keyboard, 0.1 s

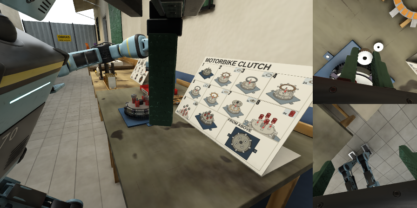R -4 54 60, 0 100 0, -14 0 -99, 110. L 4 194 770, -1 100 0, 86 0 -51, 22. Base. Camera 307, 0 36 93, 100 -1 0

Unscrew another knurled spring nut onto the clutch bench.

L> f20 w1 e4 x12
